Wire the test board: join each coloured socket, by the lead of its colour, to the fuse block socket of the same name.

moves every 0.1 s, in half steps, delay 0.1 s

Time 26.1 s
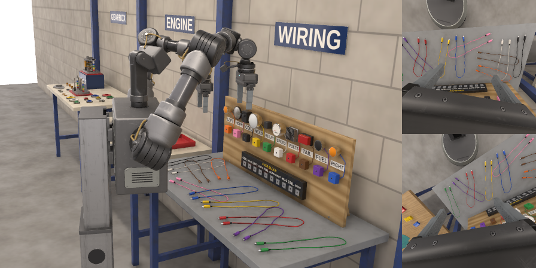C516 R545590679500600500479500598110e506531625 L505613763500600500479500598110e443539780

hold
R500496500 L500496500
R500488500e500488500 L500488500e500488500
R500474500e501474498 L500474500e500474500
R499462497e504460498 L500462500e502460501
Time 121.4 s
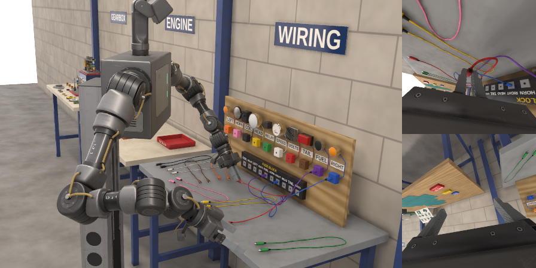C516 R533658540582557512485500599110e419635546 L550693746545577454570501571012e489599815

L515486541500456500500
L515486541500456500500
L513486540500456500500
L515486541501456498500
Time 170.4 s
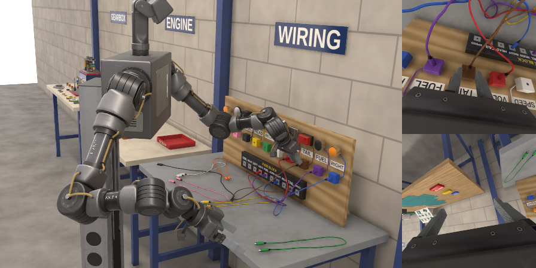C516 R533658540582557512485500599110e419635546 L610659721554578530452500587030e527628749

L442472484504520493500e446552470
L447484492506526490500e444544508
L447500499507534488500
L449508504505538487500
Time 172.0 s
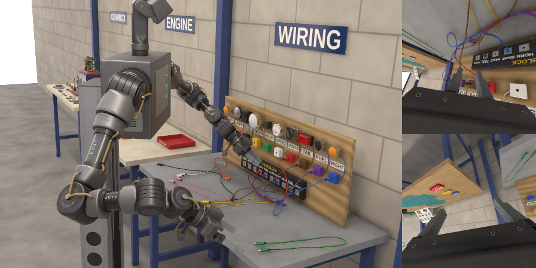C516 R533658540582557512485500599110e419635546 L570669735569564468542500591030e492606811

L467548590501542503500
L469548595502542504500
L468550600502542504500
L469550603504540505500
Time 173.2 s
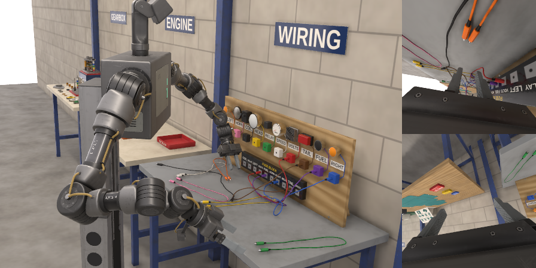C516 R533658540582557512485500599110e419635546 L547697793524574437594500535030e488595817

L474528540506514501500
L486516520504508500500
L493506508
hold
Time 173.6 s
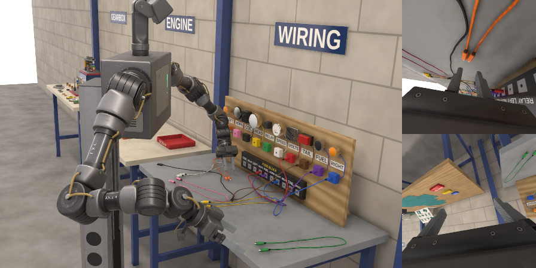C516 R533658540582557512485500599110e419635546 L543702800518576438596500527030e493599814

hold
hold
L499506506500500500483
L499514513500498500500
L497526524500496500500
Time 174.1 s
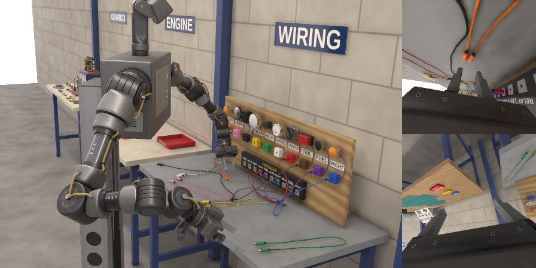C516 R533658540582557512485500599110e419635546 L543702801518577438596500527030e493599814

L495534532500494500500
L494538529
L496536523500496500500
L500528512
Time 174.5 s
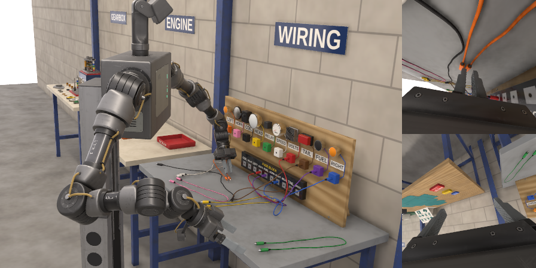C516 R533658540582557512485500599110e419635546 L542708806519577439595500530013e496606809

L500518504
L500508500
hold
hold
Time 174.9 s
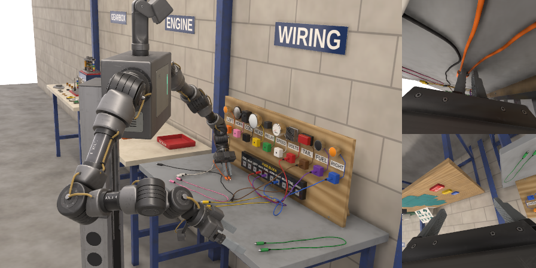C516 R533658539582557512485500599110e419635546 L542712808520576439595500531013e498612805

hold
L500500500500500500509
hold
hold
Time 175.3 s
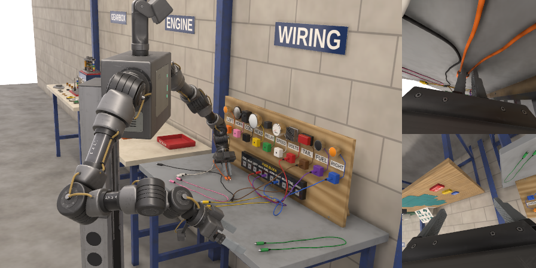C516 R533658540582557512485500599110e419635546 L542712808520577439595500531013e498612805

hold
L501500498
L501500494
L503500488
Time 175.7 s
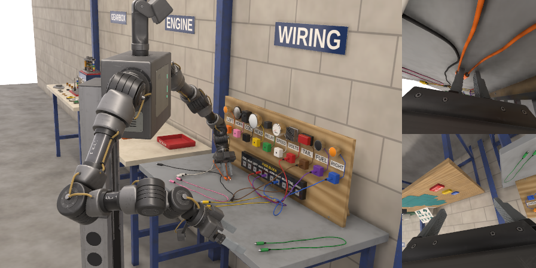C516 R533658540582557512485500599110e419635546 L542712808520577439595500531022e498612805

L502500480
L503500476
L502498473
L502500478
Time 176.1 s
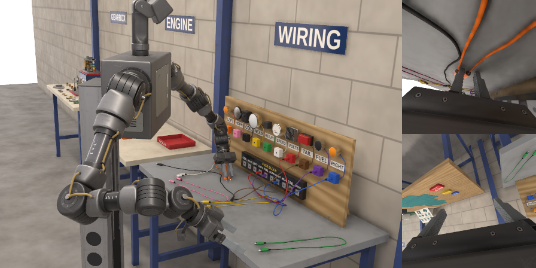C516 R533658540582557512485500599110e419635546 L542712804520577439595500531022e497610807

L503500483
L503500490
hold
hold
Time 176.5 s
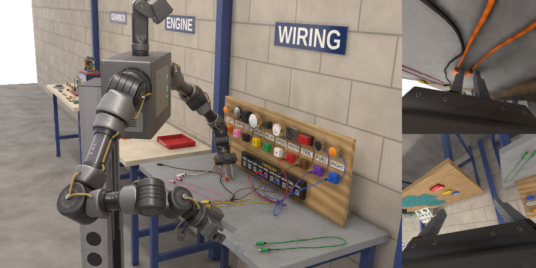C516 R533658540582557512485500599110e419635546 L543712801520576439595500531022e495609808

hold
L500500500500500500478
hold
hold
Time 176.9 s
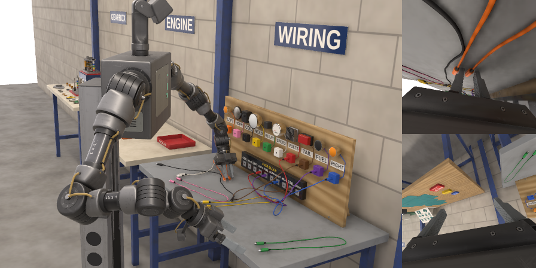C516 R533658540582557512485500599110e419635546 L543712801520577439595500531022e495609808

hold
hold
hold
L498490499
L498480499
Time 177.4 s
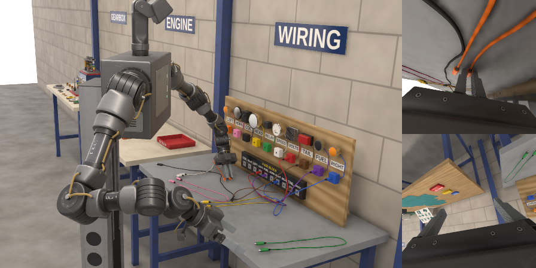C516 R533658540582557512485500599110e419635546 L543712801520576439595500531012e495609808

L500464500500496500500
L501454498500492500500
L504452498499484502500
L506456494500476500500
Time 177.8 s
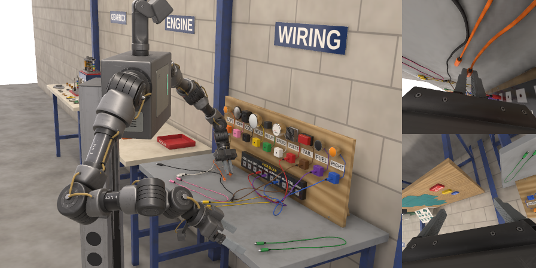C516 R533658540582557512485500599110e419635546 L543705800522577440594500535012e491603813

L509468493498466499500e451460531
L511476493498460499500
L512484491498456499500
L511488493500456500500
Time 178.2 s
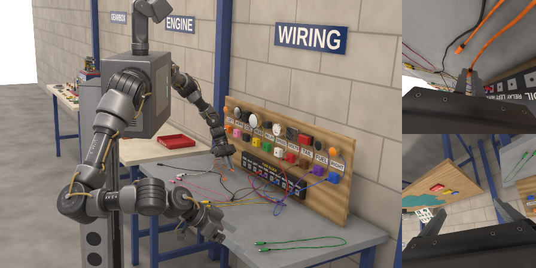C516 R533658540582557512485500599110e419635546 L545699799535577446583501555012e482595819

L510490492500456500500
L511492493500458500500
L511494490500458500500
L511496493500458500500
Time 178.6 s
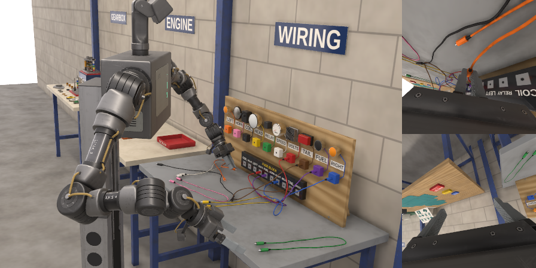C516 R533658540582557512485500599110e419635546 L547698797549577459564501577012e476591822

L511496493501456498500
L511496493501456498500
L512496491500458500500
L511498493500458500500
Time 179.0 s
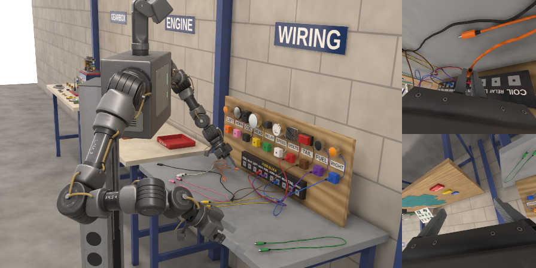C516 R533658540582557512485500599110e419635546 L549697796559577475538500592012e474591822

L511500493500458500500
L513500494500458500500
L515498495500458500500
L514500492500456500500
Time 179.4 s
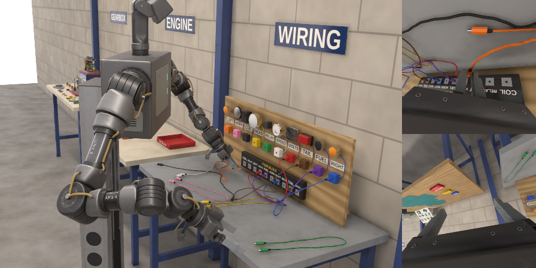C516 R533658540582557512485500599110e419635546 L552697795564577493510501599012e473593822

L513502494500458500500
L516502493500458500500
L516502496500458500500
L519504495500456500500
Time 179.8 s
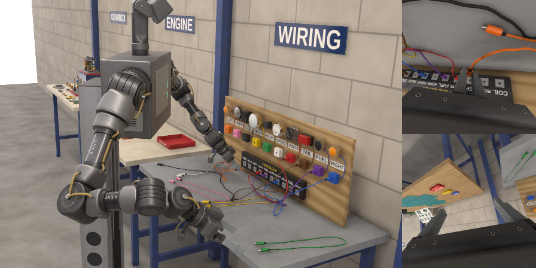C516 R533658540582557512485500599110e419635546 L554697794563577511481501598012e474599819

L525506501502460501500e521542477
L533508503502466501500e526538476
L542510509500476500500
L546512509500484500500
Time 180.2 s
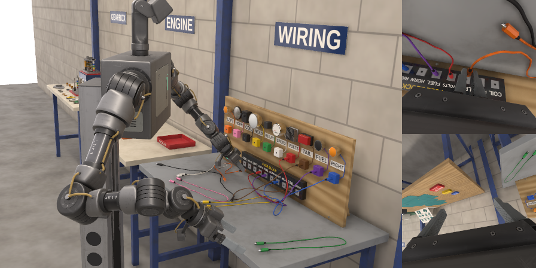C516 R533658539582557512485500599110e419635546 L560698794558577527457500590012e477608815

L539510509
L529504506
L514502504
hold
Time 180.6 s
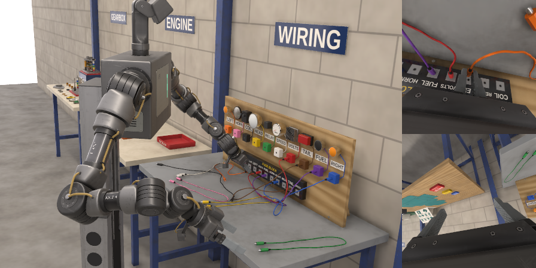C516 R533658540582557512485500599110e419635546 L567700795556577530452500588012e481613811

L500500500
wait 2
L503498507
L506496513
L512494519
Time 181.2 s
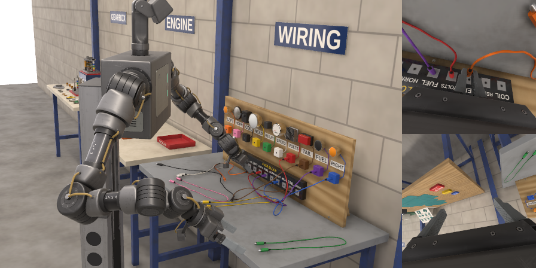C516 R533658540582557512485500599110e419635546 L567700796556577530453500588012e481613811

L515494518
L520496517
L521498515
L522498513
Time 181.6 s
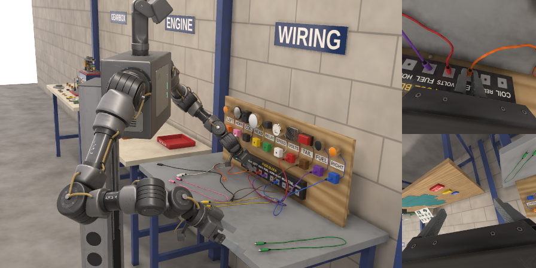C516 R533658540582557512485500599110e419635546 L570699799556577530453500588012e482612811

L527496516
L529496517
L529496517
L526496515
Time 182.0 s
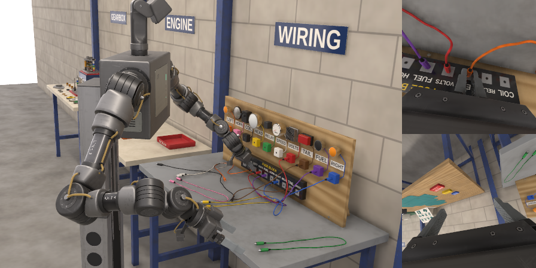C516 R532658539582556512485500599110e419635546 L572699800555578529453500588012e484613810

hold
hold
hold
L511498509
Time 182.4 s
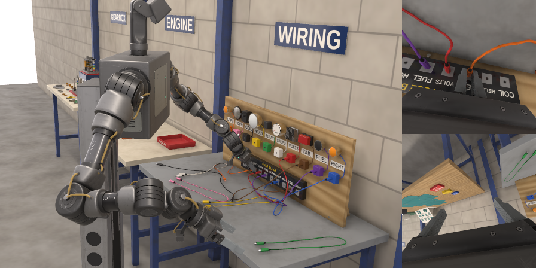C516 R532658539582556512485500599110e419635546 L572699800555578529453500588012e484613810

L499498502
L498498499
L498498499
hold
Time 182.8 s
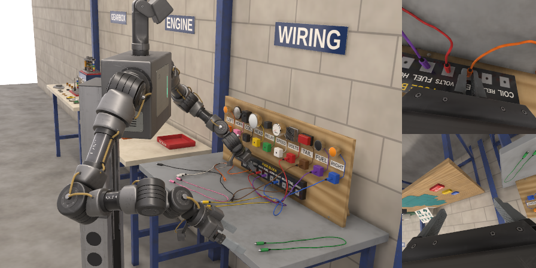C516 R533658540582557512485500599110e419635546 L572699800556577530453500588012e483612811

L499498497500500500500
hold
hold
hold
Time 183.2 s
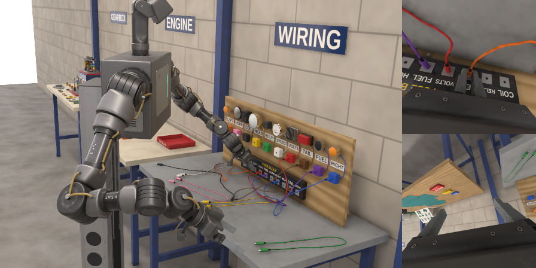C516 R533658540582557512485500599110e419635546 L572699800556577530452500588012e483613810

L498498499500500500518
hold
hold
hold
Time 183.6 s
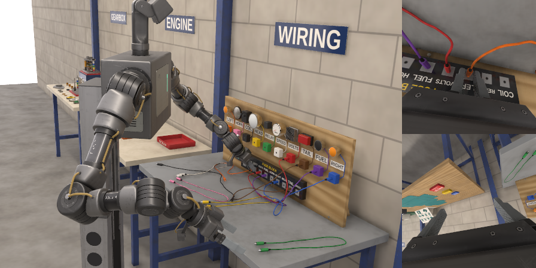C516 R533658539582557512485500599110e419635546 L572699800556577530452500588029e483612810

hold
hold
L497498498
L493492496
L483480490
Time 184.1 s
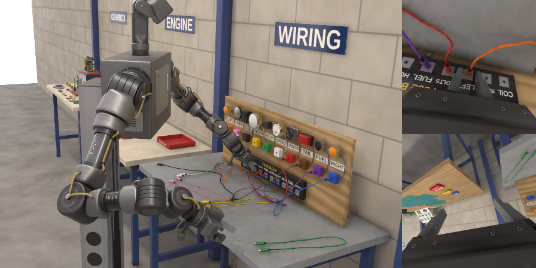C516 R533658540582557512485500599110e419635546 L571699800556577530452500588030e483612811

L468468483
L455462478500506500500
L447462475500512500500
L450470479500520500500
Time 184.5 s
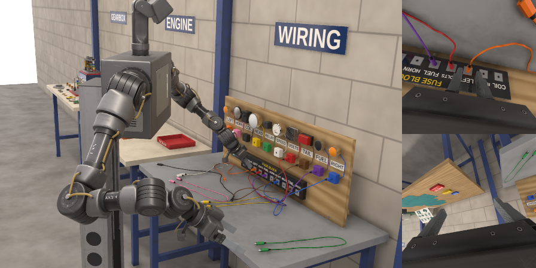C516 R533658540582557512485500599110e419635546 L565692796557577529454500589030e480608814

L457482486500530500500
L466494494500538500500
L472500500500540500500
L476504502498542499500
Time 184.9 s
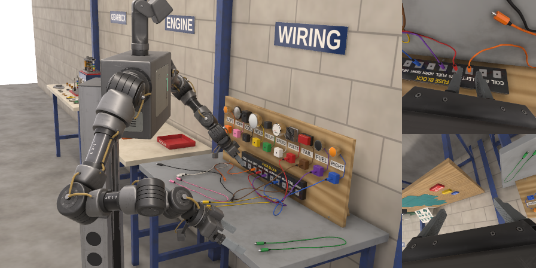C516 R533658539582557512485500599110e419635546 L557689794561577517474500597030e475598820

L476506502498542499500
L477506503500544500500
L480506502500542500500
L481506505500542500500
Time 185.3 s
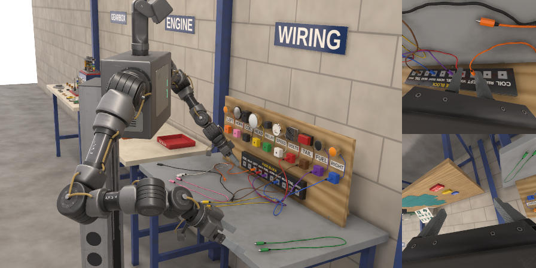C516 R533658540582557512485500599110e419635546 L552690794564577498502500600030e473591823

L482506503500542500500
L483506506500542500500
L483508506500542500500
L483506506500542500500
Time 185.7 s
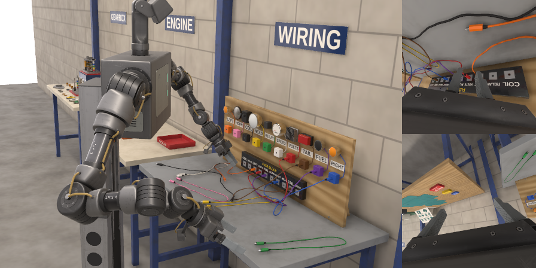C516 R533658540582557512485500599110e419635546 L548692795561577480531500595030e473587824

L485506505500542500500
L484508507500544500500
L486510508500542500500
L486510508500542500500
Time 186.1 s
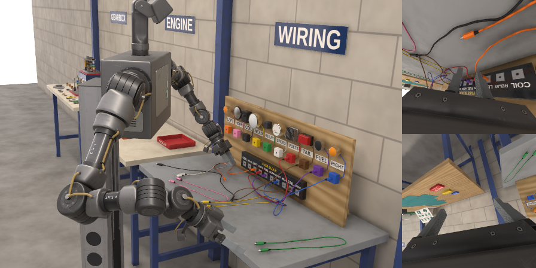C516 R533658540582557512485500599110e419635546 L545693796553577464557500582030e473586824

L487510506500542500500
L487510506500544500500
L487514506500544500500
L486518508500542500500
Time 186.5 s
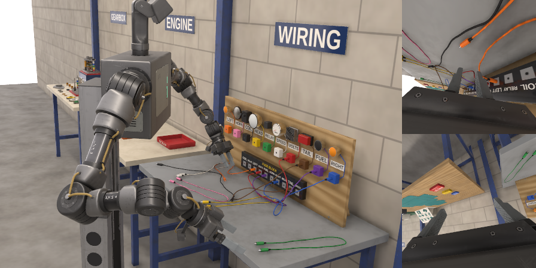C516 R533658540582557512485500599110e419635546 L543695798540577450578500562030e475589823

L485522505499542502500
L486522508499540502500
L488522504500536500500
L491520504500528500500
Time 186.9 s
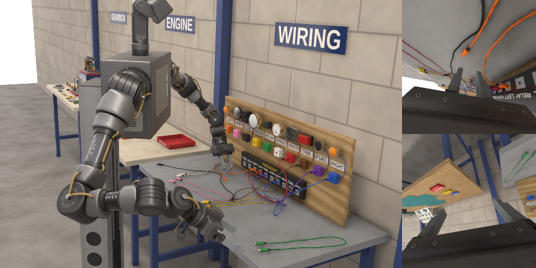C516 R533658540582557512485500599110e419635546 L540699799525576440592500538030e482595819

L493516503500520500500
L496510502502512501500
hold
hold
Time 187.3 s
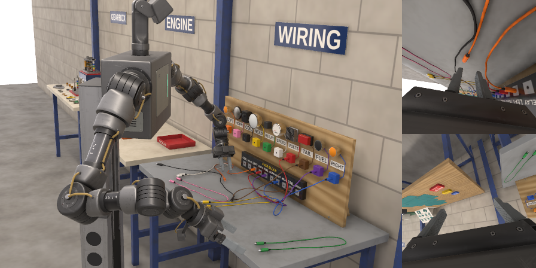C516 R533658540582557512485500599110e419635546 L539702800517577438596500526030e489599815

hold
L497506498500504500491
L494512494498508499500
L490524489498516499500
L488534488500522500500
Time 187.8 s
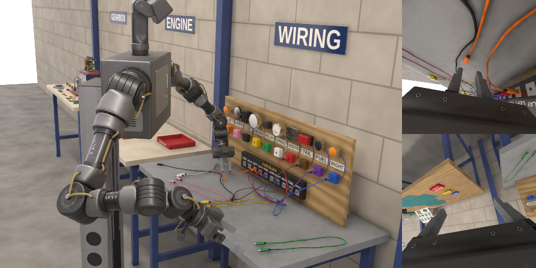C516 R533658540582557512485500599110e419635546 L538703799515576437597500524026e490600814

L490538489500522500500
L493534491500516500500
L496526495
L497516498
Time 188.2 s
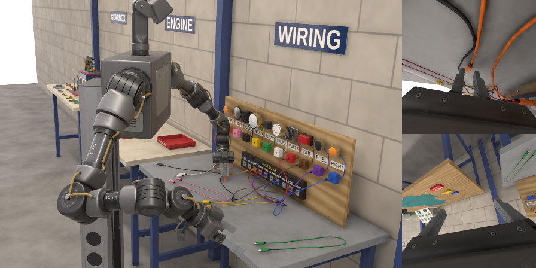C516 R533658540582557512485500599110e419635546 L536710797507576436599500511021e498607808

hold
L498502499
L500502500
hold
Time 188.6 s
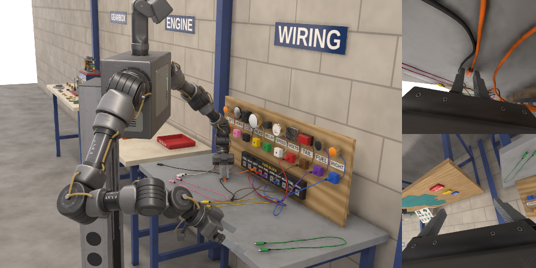C516 R533658539582557512485500599110e419635546 L536712797507576436600500510021e499609806

hold
L500502500500500500479
hold
hold
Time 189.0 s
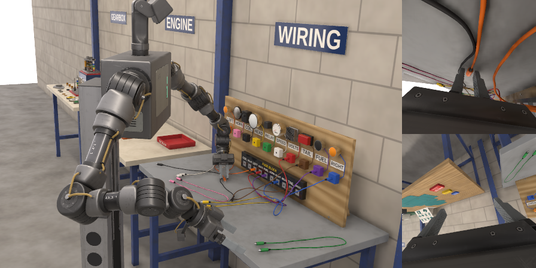C516 R533658539582557512485500599110e419635546 L536712797506576435600500510021e499609806

hold
hold
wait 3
L500494500
L502482501
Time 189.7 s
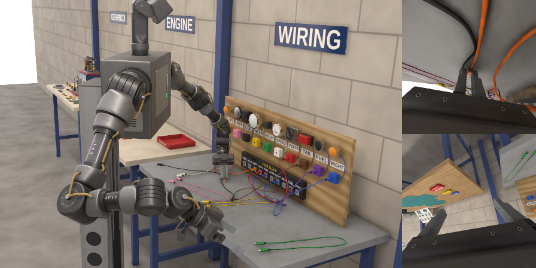C516 R533658539582557512485500599110e419635546 L536712797506576435600500510012e499609806

L501466503500498500500
L500450507500492500500
L496440514500484500500
L494436522500476500500
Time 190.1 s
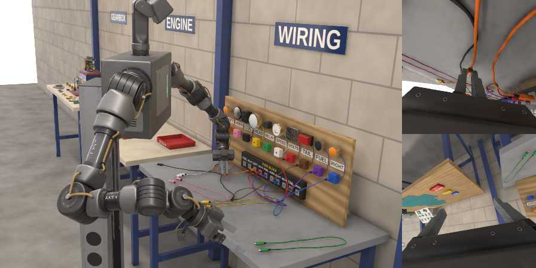C516 R533658540582557512485500599110e419635546 L536705798509576436599500513012e495603811

L491442530500470500500
L489448538500462500500
L490458540498460499500
L489460542498458499500e449436528
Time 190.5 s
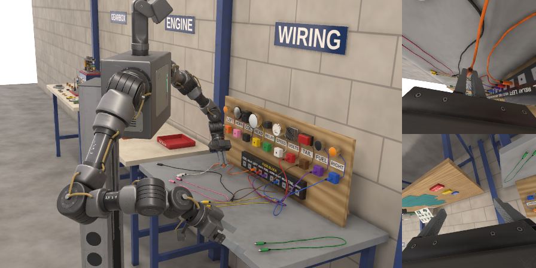C516 R533658540582557512485500599110e419635546 L534694804522577440594500534012e482592820

L488462539498458499500e462434521
L486460538500456500500
L485462537500458500500
L485462537500458500500
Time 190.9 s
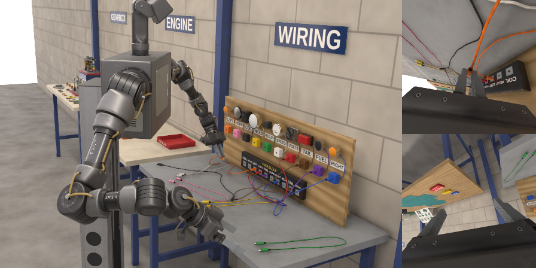C516 R533658540582557512485500599110e419635546 L532686812538577448580500560012e474579825

L484464539498458499500
L485464540499458497500
L485466540499458497500
L485468540500458500500
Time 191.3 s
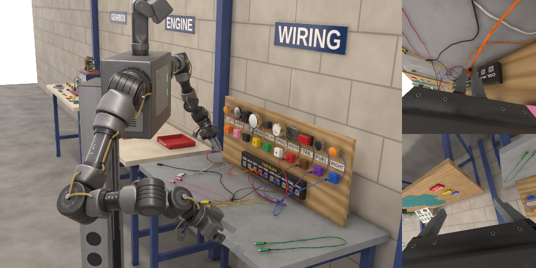C516 R533658540582557512485500599110e419635546 L528679820551577461561500580012e473568826

L485470540500458500500
L485472540500458500500
L485474540500458500500
L484474542500458500500
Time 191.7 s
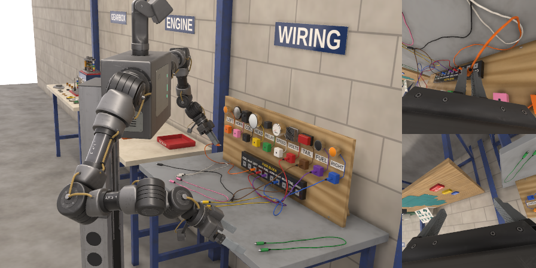C516 R533658540582557512485500599110e419635546 L526673827560577477535500594012e474561826

L485476545500458500500
L487476546500460500500
L488478547500458500500
L490478548500458500500
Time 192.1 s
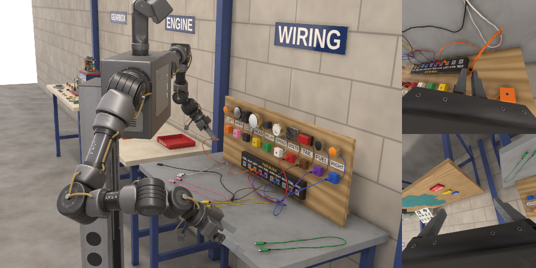C516 R533658540582557512485500599110e419635546 L523668836564577495507501600012e475555826

L492482549500458500500
L495484551500460500500
L500488551500460500500
L503490553502460501500
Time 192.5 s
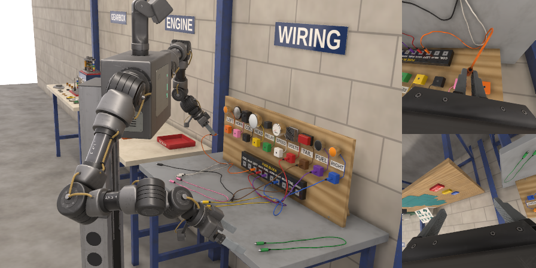C516 R533658540582557512485500599110e419635546 L521665846563577513479501598012e475551825

L514492555502462501500
L525496552502466501500
L537500543500476500500
L540504531500484500500
